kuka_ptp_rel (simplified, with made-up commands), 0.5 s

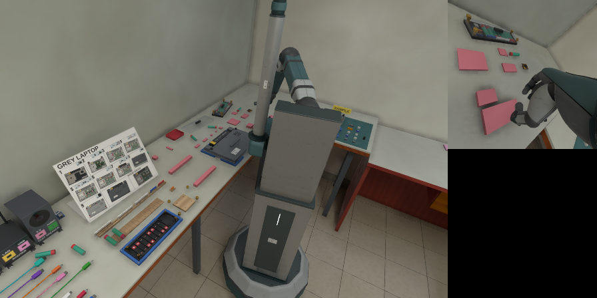R joints -25 59 92 -8 1, 621 279 894, -1 0 -100, 91 42 0, 13, tips 18 27 106, 17 67 108, 6 44 74. Torso joints 771. Base. Camera -998 52 1737, 78 23 -58, 32 -95 5

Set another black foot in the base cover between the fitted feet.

PTP_REL {A1 6.97, A2 9.83, A3 -22.95, A4 13.19, A5 -0.13}
GRIP(13.1)
